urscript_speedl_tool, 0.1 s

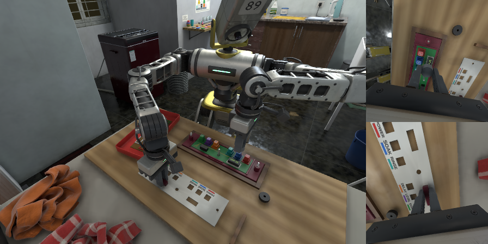R -79 473 339, 0 100 -1, -60 0 -80, 12. L 166 394 404, 0 100 0, -60 0 -80, 27. Base. Camera 508, -2 60 80, 100 3 0

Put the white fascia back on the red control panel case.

speedl(in_tool([-0.002, 0.000, -0.045, 0.00, 0.00, 0.00]), a=5) # right
rq_move(240) # right
speedl(in_tool([0.000, 0.000, 0.000, 0.00, 0.00, 0.00]), a=5) # left
rq_move(241) # left
set_base([0.000, 0.000, 0.00])
